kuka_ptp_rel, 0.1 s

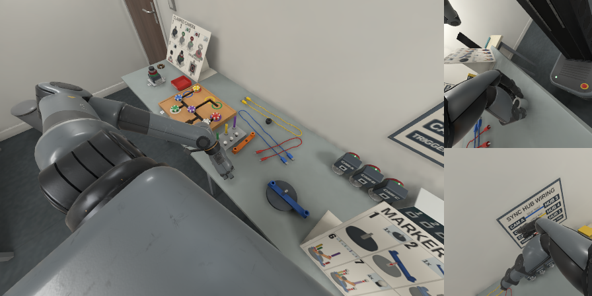R joints 6 68 38 127 -108 78 -83, 493 -276 500, 59 67 -45, 70 -70 -12, 96, tips 17 -13 122, 29 106 123, 6 107 125, -18 107 121. L joints 3 84 -43 136 91 -39 -84, 326 194 23, 27 -10 -96, 37 93 0, 19, tips 16 -27 123, 25 -63 125, 6 -63 124, -13 -40 60. Torso joints 745. Base. Head 37 57. Camera 105 42 636, 43 33 -84, 61 -79 0

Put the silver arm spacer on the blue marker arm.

L: PTP_REL {A1 0.04, A2 1.65, A3 1.57, A4 1.21, A5 2.44, A6 0.00, A7 -0.81}
L: GRIP(4.3)
